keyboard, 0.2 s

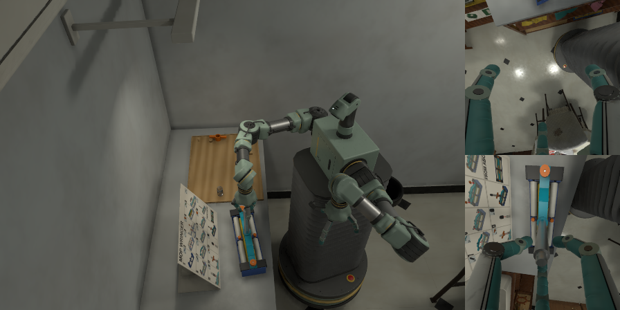R -17 1361 1001, -1 100 0, 95 1 -32, 39, tips 0 -27 146, 24 14 146, -24 14 147. L 312 1220 811, 0 100 0, -30 0 95, 142, tips 0 82 147, 71 -41 147, -71 -41 147. Base. Camera 1624, -4 71 71, 100 6 0

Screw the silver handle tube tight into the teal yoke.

R> q25 x1
